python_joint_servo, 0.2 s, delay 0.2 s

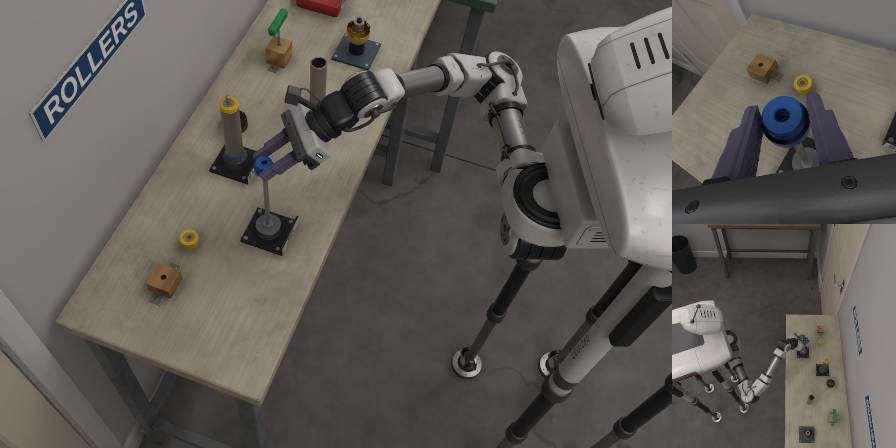R joints 92 88 -65 127 -95 59 23, 721 -133 227, 78 24 -57, 28 -96 -2, 37. Torso joints 588. Base. Camera 653 649 1224, -5 -55 -84, -100 3 4
arm.servo_j([1.605, 1.540, -1.143, 2.217, -1.665, 1.026, 0.408])
arm.gripper.move(0.037)
torso.move(0.588)
base.move(0.000, 0.000, 0.000)

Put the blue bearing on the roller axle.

arm.servo_j([1.612, 1.522, -1.167, 2.230, -1.690, 1.015, 0.408])
arm.gripper.move(0.000)
